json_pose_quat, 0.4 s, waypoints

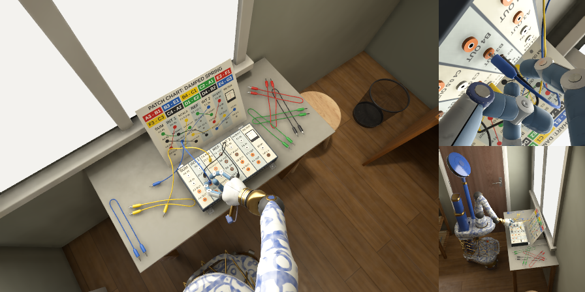R 457 -208 92, 76 31 -57, 53 22 82, 26, tips 0 28 102, 15 9 146, -15 9 147. Base. Camera 264 -94 995, 30 -22 -93, -58 -82 1
{"arm": {"position": [0.457, -0.208, 0.092], "rotation": [0.258, 0.493, 0.738, 0.382], "gripper": 0.026, "thumb": [0.000, 0.028, 0.102], "index": [0.015, 0.009, 0.146], "middle": [-0.015, 0.009, 0.147]}, "base": [0.000, 0.000, 0.000]}

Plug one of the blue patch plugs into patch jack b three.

{"arm": {"position": [0.457, -0.207, 0.093], "gripper": 0.010, "index": [0.002, 0.001, 0.141], "middle": [-0.002, 0.001, 0.142]}, "base": [0.000, 0.000, 0.001]}
